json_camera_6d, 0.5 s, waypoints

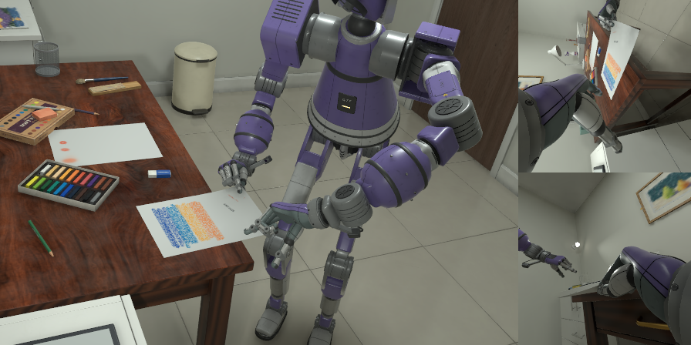R -54 49 1645, 17 71 -68, -49 -54 -68, 0, tips 14 38 126, 17 50 125, 7 45 63, -10 43 56. L 6 159 1301, -69 72 3, 51 52 -69, 72, tips 15 12 123, 16 -106 124, 6 -44 74, -10 -40 66. Camera 941, 13 -84 -53
{"right": {"position": [-0.054, 0.049, 1.645], "rotation": [0.852, -0.454, -0.260, -0.495, -0.539, -0.682], "gripper": 0.000, "thumb": [0.014, 0.038, 0.126], "index": [0.017, 0.050, 0.125], "middle": [0.007, 0.045, 0.063], "ring": [-0.010, 0.043, 0.056]}, "left": {"position": [0.006, 0.159, 1.301], "rotation": [0.513, 0.462, 0.724, 0.506, 0.519, -0.689], "gripper": 0.072, "thumb": [0.015, 0.012, 0.123], "index": [0.016, -0.106, 0.124], "middle": [0.006, -0.044, 0.074], "ring": [-0.010, -0.040, 0.066]}}

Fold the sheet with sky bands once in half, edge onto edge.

{"right": {"position": [-0.060, 0.033, 1.630], "rotation": [0.629, -0.596, -0.499, -0.737, -0.255, -0.625], "gripper": 0.001, "thumb": [0.016, 0.055, 0.120], "index": [0.019, 0.037, 0.120], "middle": [0.007, 0.044, 0.063], "ring": [-0.010, 0.042, 0.056]}, "left": {"position": [0.006, 0.159, 1.301], "rotation": [0.513, 0.462, 0.724, 0.506, 0.519, -0.689], "gripper": 0.071, "thumb": [0.015, 0.012, 0.123], "index": [0.016, -0.106, 0.124], "middle": [0.006, -0.043, 0.075], "ring": [-0.010, -0.040, 0.066]}}
